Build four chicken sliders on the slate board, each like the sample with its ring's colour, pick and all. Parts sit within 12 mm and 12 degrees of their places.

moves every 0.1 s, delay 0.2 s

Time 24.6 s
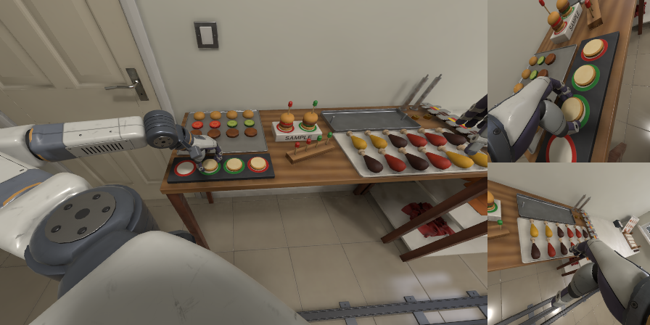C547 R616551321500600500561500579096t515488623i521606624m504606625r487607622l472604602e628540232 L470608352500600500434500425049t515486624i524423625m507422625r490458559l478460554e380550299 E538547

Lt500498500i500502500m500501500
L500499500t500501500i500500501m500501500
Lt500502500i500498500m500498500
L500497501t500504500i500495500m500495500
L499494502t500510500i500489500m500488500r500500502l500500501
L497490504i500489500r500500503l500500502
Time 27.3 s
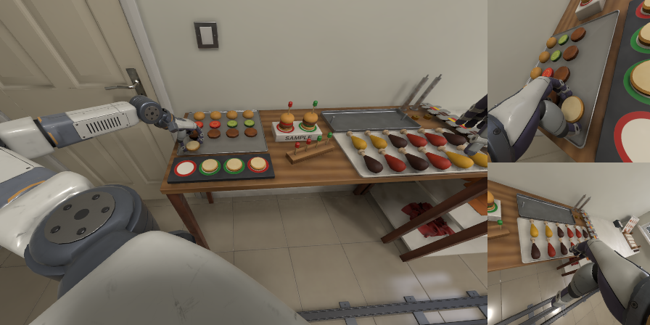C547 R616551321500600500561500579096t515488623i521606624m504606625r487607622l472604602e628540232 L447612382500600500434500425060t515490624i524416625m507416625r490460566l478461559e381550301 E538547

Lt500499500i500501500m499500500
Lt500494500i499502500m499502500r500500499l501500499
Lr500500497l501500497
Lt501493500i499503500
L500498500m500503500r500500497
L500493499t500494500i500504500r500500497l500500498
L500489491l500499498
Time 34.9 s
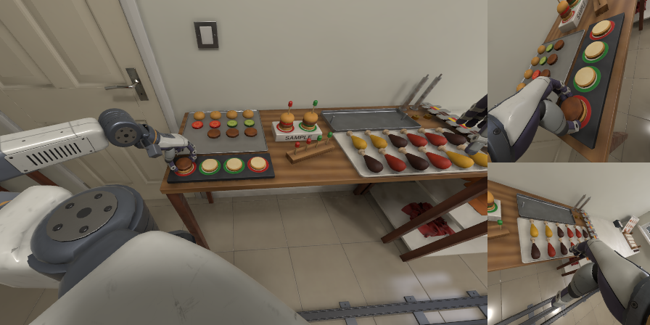C547 R616551321500600500561500579096t515488623i521606624m504606625r487607622l472604602e628540232 L448606350500600500434500425050t515486625i524421626m506421625r490459559l478460553e375546274 E538547

Lt500502500i500498500m500498500
L500498501t500504500i500495500m500495500
L500492500t500507500i500490500m500491500r500500502l500500502
L500484500i500493500m500494500r500500503l501502503
L500471500t500504500r500500503
L502464504r500500503l501501503e500503504
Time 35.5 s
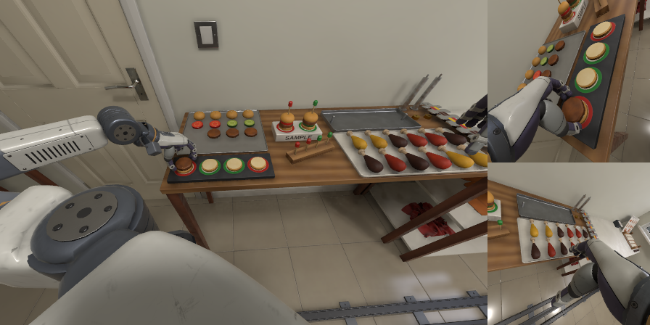C547 R616551321500600500561500579096t515488623i521606624m504606625r487607622l472604602e628540232 L448603350500600500434500424063t515492625i524414626m506414625r490459560l478460554e375546274 E538547

L512473522l500500502
L522490541r500500502
L528504554r500500502l500500502
L530508556
L530509554r500501501
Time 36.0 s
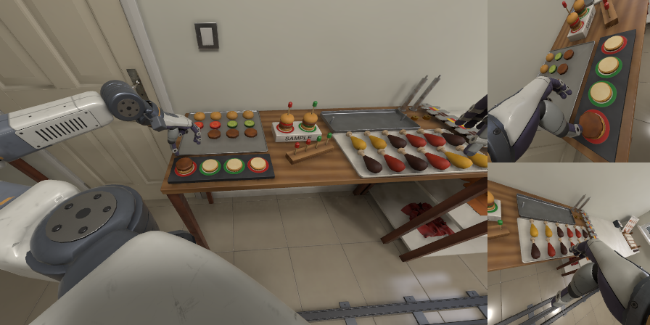C547 R616551321500600500561500579096t515488623i521606624m504606625r487607622l472604602e628540232 L452593359500600500434500425067t515494625i524412626m506413625r490459564l479461558e376547285 E538547

L529509553r500501501
L528510554
L529511555
L529512555
L529513554
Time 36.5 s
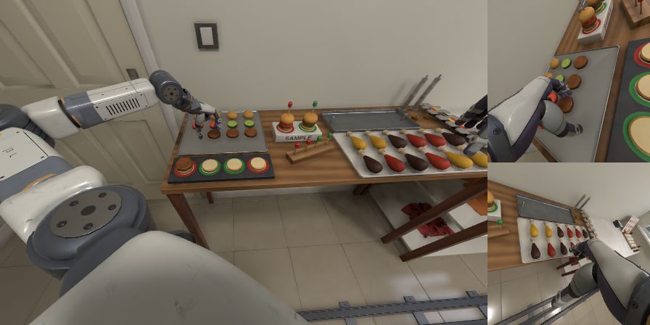C547 R616552321500600500561500579096t515488623i521606624m504606625r487607622l472604602e628540232 L466597385500600499434499425067t515494625i524412626m506413625r490460566l479461559e387549315 E538547

L527514553
L526515551
L523514545e537509529
L519514537e532506522
L512511525e522503514
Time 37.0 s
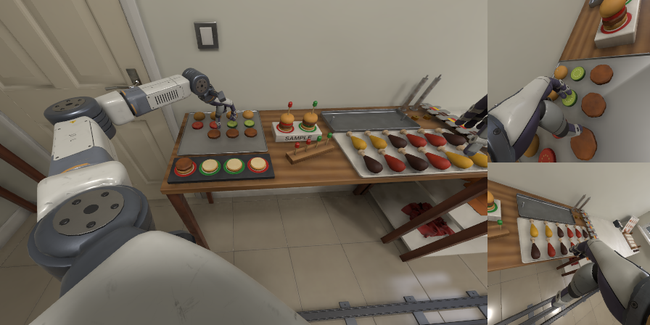C547 R616552321500600500561500579096t515488623i521606624m504606625r487607622l472604602e628540232 L482604414500600499434499425067t515494625i524412626m506413625r490460566l479461559e406555336 E538547

L507510515
L502506507
hold
hold
hold
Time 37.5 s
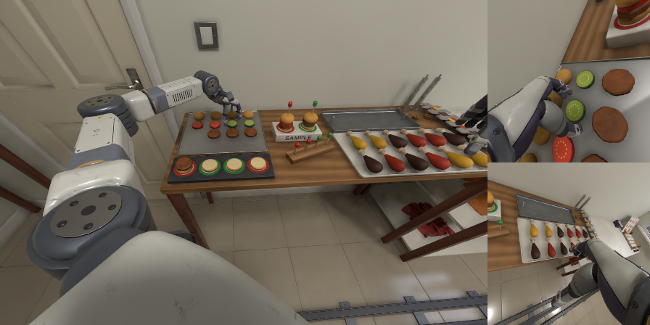C547 R616551321500600500561500579096t515488623i521606624m504606625r487607622l472604602e628540232 L486609423500600500434500425067t515494625i524412626m506413625r490460566l479461559e417557343 E538547

L500506500t500498500i500504500m500505500
L500511500
L500511500t500497500i500504500m500505500
L500507500i500504500m500505500
L499504500t500498500i500504500m500505500
Lt500497500i500505500m500505500
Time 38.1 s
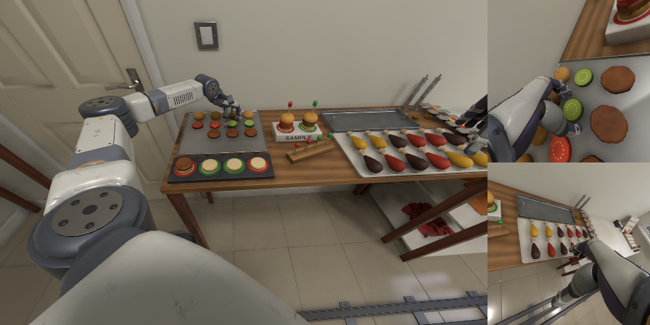C547 R616551321500600500561500579096t515488623i521606624m504606625r487607622l472604602e628540232 L486612423500600500434500425061t515493625i524416626m506417625r490460566l479461559e417558343 E538547

Li500505500m500505500
Lt500497500i500505500m500505500
Lt500497500i500505500m500505500
Lt500497500i500506500m500505500
Lt500501500i500506500m501500500
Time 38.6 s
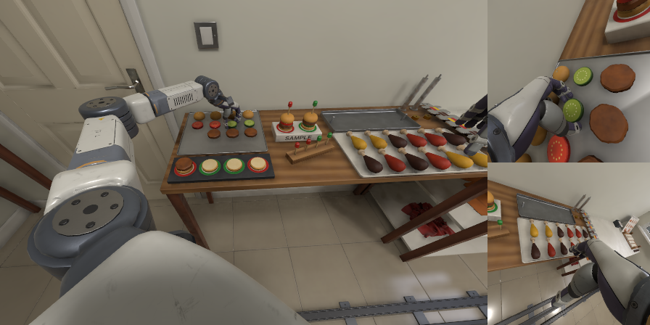C547 R616551321500600500561500579096t515488623i521606624m504606625r487607622l472604602e628540232 L486613423500600500434500424051t515489625i524422626m506425625r490460566l479461559e417558343 E538547

Li500507500m500499500
Lt500499499i500502499m500501499
L500497500t500492499i499503499m500504499r500500499l500499499
L500491500t500491499r500500497l501500498
L499482494m500504500l501500497
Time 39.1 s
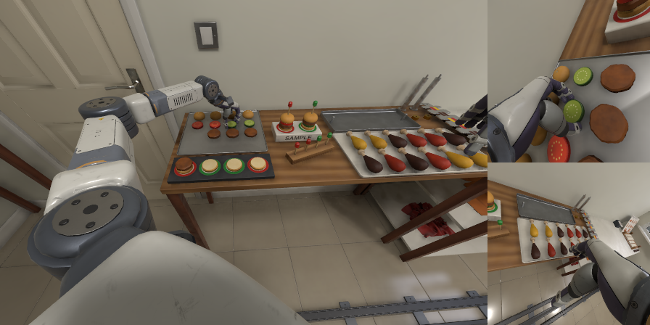C547 R616551321500600500561500579096t515488623i521606624m504606625r487607622l472604602e628540232 L486613423500600500434500424049t515491625i524428626m506426625r490460566l479461559e417558343 E538547

L497474483i500504500r500500497l501500497
L493472469t501494500m500504499r500500497
L490476455l500499498
L487485446
L487490442r500499498
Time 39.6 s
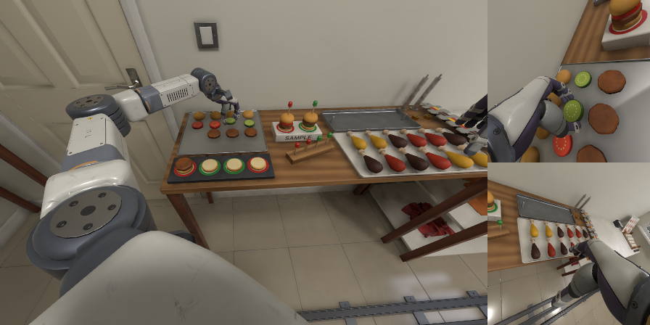C547 R616551321500600500561500579096t515488623i521606624m504606625r487607622l472604602e627540231 L485604417500600500434500424045t515488624i524428626m506428626r490460562l479461556e411556340 E538547

L487494441t500494500l500499499
L487497441
L487500440
L487502441e472494464
L487504441e474495461
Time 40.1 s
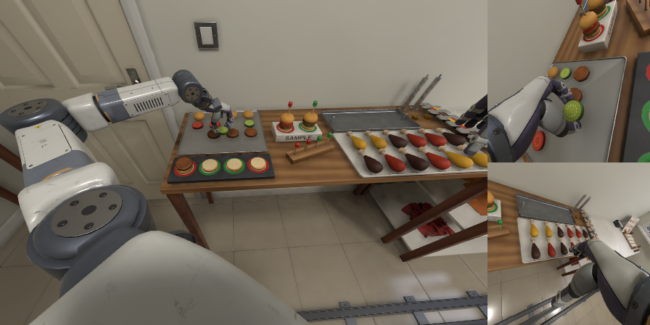C547 R616551321500600500561500579096t515488623i521606624m504606625r487607622l472604602e628540232 L479599389500600501435500424043t515487624i524429626m506429625r491459560l479459554e394551324 E538547

L487506443e476496460
L488508447
L490511456
L494513470t500493499i499504499m500505499r499499499
L497514485
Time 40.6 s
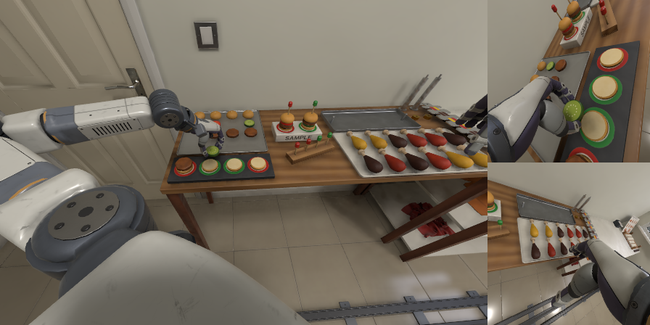C547 R616551321500600500561500579096t515488623i521606624m504606625r487607622l472604602e628540232 L472601361500600501435501424043t515487625i524429626m506429625r491459560l479459554e382548305 E538547

L499511496
hold
L500502500
hold
hold
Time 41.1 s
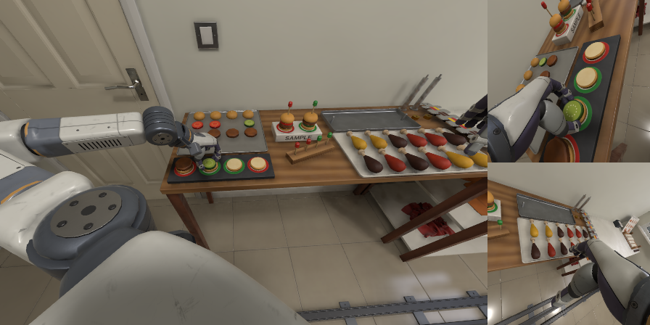C547 R616551321500600500561500579096t515488623i521606624m504606625r487607622l472604602e628540232 L471606352500600500434500425041t515486624i523430625m507430625r490458559l479459554e380547299 E538547

L500500501t500495500i500502500m500503500
Lt500498500i500501500m500501500
L500499501t500501500i500499500m500499500
L500498500t500503500i500496500m500496500
L501493502t500505500i500494500m500494500
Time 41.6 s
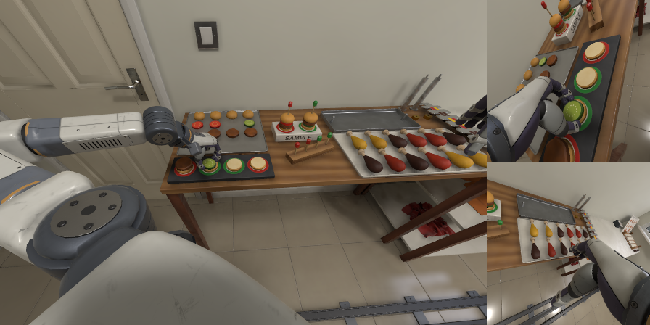C547 R616551321500600500561500579096t515488623i521606624m504606625r487607622l472604602e628540232 L471606353500600500434500424041t515487624i523430625m507431625r490458559l479459554e380547299 E538547

L503488506t500512500i500484500m500483500r500501503l500501502
L510486519t500508500r500501505l500502503
L517489532t500502500
L523493545m500497500r500500504l501501503
L526497552
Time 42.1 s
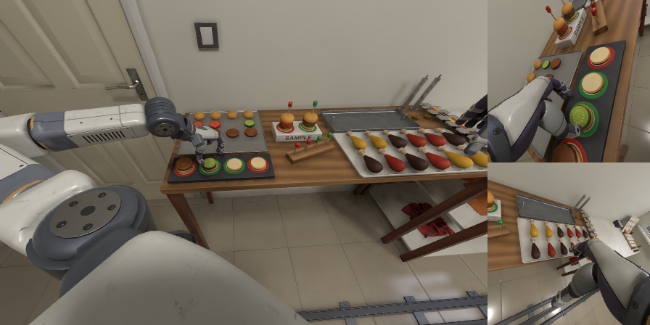C547 R616551321500600500561500579096t515488623i521606624m504606625r487607622l472604602e628540232 L473601358500600500434500424067t515497624i523415626m507414625r490460562l478461556e381547303 E538547

L528500554r500500502
L528501555l500500501
L528503554l500500501
L528504554
L528506554e539506535
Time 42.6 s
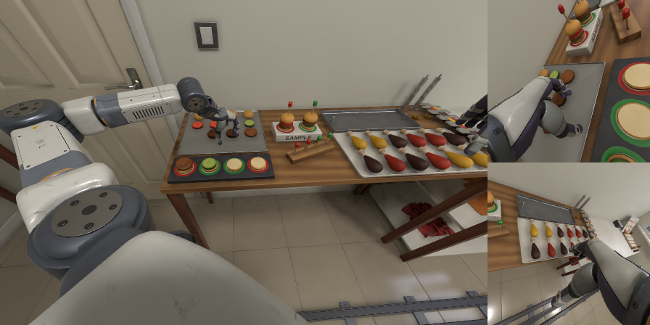C547 R616551321500600500561500579096t515488623i521606624m504606625r487607622l472604602e628540232 L485600380500600499434499425066t515494624i523413625m507413625r490460566l479461559e395552325 E538547

L527507555
L527507555
L526509552
L523511545
L518511537
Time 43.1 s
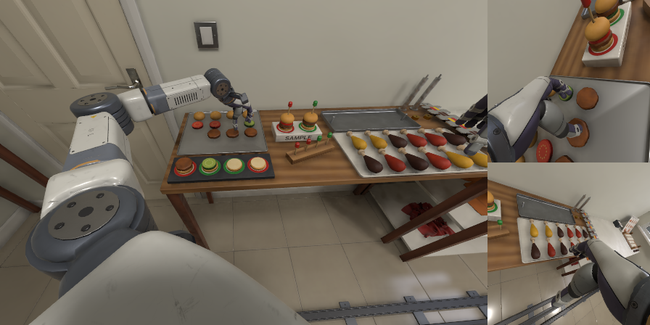C547 R616551321500600500561500579096t515488623i521606624m504606625r487607622l472604602e628540232 L500604410500600499434499425066t515494624i523413625m507413625r490459566l479461559e415556342 E538547

L511510526
L507509516
L503506507
hold
hold
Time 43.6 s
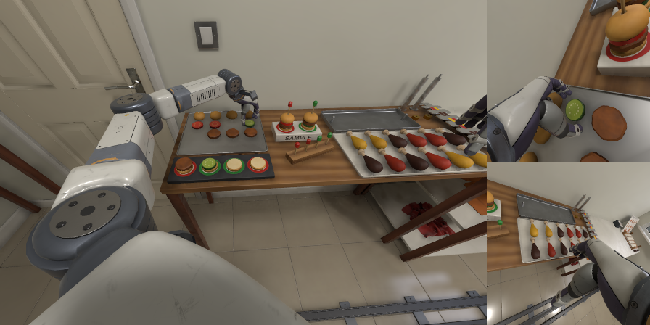C547 R616551321500600500561500579096t515488623i521606624m504606625r487607622l472604602e628540232 L507609424500600499434499425066t515494624i523413625m507413625r490459566l479461559e431559349 E538547

hold
L499506500t500495500i500505500m500505500
L499511500
L499512500t500495500m500505500
L500507501t500495500i500505500m500505500
Li500505500m500505500
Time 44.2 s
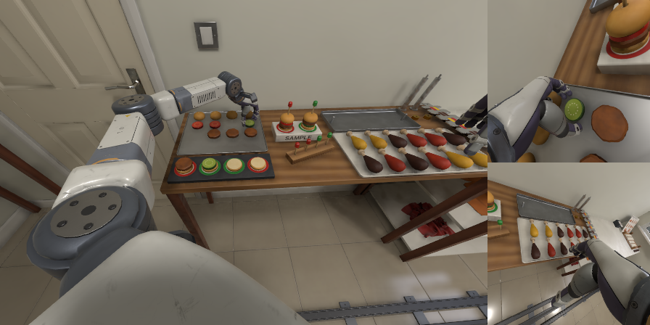C547 R616551321500600500561500579096t515488623i521606624m504606625r487607622l472604602e628540232 L507611424500600500434500424059t515491624i523417625m507416625r490459566l479461559e431560350 E538547

L500501500t500496500i500505500m500505500
Lt500496500i500505500m500505500
L500501500t500496500i500505500m500505500
Lt500499500i500501500m500501500
Lt500494499i500501499m500502499r500500499l500499499
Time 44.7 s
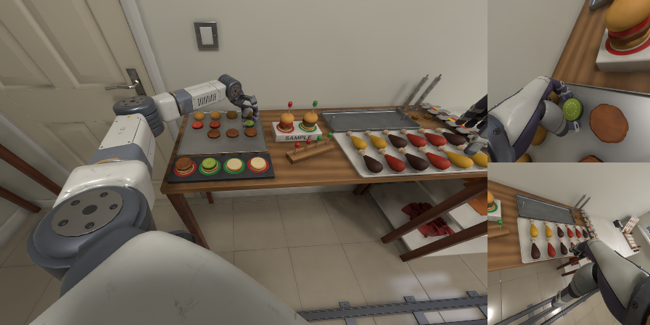C547 R616551321500600500561500579096t515488623i521606624m504606625r487607622l472604602e628540232 L507613425500600500434500425048t515486624i524423626m507423625r490459566l479461559e431561350 E538547

Lr500500497l501500498
L500497500t500493499i500503499m500503499l501500497
L500491500i500504500r500500497l501500497
L499481494t500495500r500500497
L496474483l500499498
L493472469r500499497e473487490
L490477455e466487486
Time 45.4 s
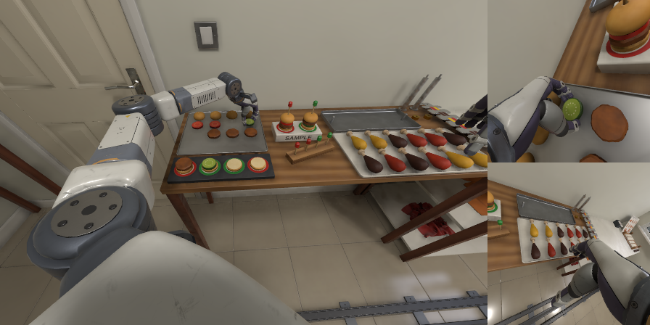C547 R616551321500600500561500579096t515488623i521606624m504606625r487607622l472604602e628540231 L507610424500600500434500425045t515484624i524424625m507424625r490460562l479461556e431560349 E538547

L488484445t501494500m499503500l500499499
L487490441
L487495440
L488498441
L488499440
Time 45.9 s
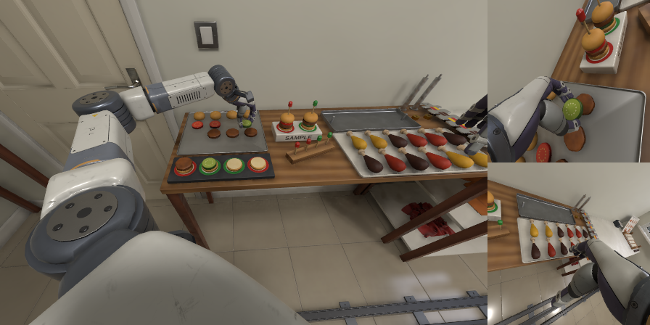C547 R616551321500600500561500579096t515488623i521606624m504606625r487607622l472604602e628540232 L502599402500600501435500424044t515484625i524425625m506425625r490459559l478459554e414555342 E538547

L488501441
L487504441
L487506442t500494499i499504500m500504499
L489508447
L491511455
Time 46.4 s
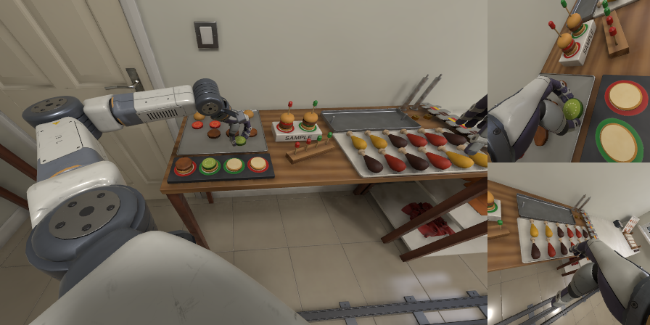C547 R616551321500600500561500579096t515488623i521606624m504606625r487607622l472604602e628540232 L497599375500600501435500424043t516483625i524425625m506425625r490459559l478459554e400553330 E538547

L494513470
L497515485
L499512495
hold
hold
